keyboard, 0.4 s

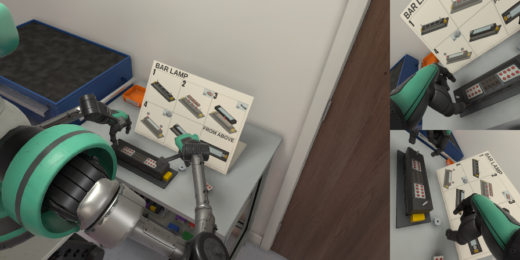R 7 842 787, 10 96 24, -34 -20 92, 25, tips 15 19 124, 15 75 126, 6 44 74, -10 40 66, -22 39 60. L -222 835 870, 0 100 -1, -47 -1 -88, 37, tips 15 -11 124, 15 -82 125, 6 -44 74, -10 -40 66, -21 -39 59. Base. Camera 939, 3 67 74, 100 -5 0

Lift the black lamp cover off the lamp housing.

R> d5 r25 s14 i9 e6 l3 z2 thumb 0 -1 0 index 0 1 0 L> d42 f1 s25 i1 e2 z9 thumb 0 5 0 index 0 -5 0
